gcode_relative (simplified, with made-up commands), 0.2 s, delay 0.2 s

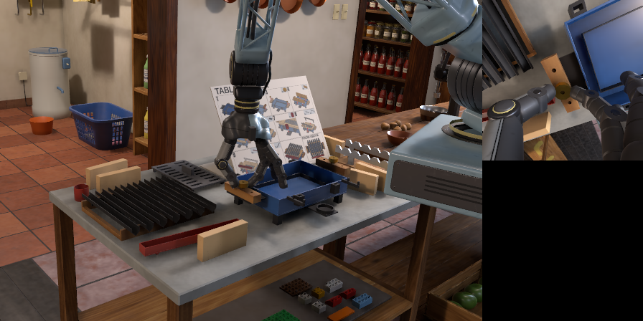R 581 32 108, 0 -2 -100, -67 -74 1, 20, tips 0 -23 175, 30 95 176, 0 21 178, -30 95 176. Base. Camera -73 1109 599, 49 -80 -33, -84 -54 5

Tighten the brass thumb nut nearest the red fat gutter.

G91 G1 X0.2 Y0.3 Z-0.1 A-0.3 B-0.6 C-19.1 S4.9
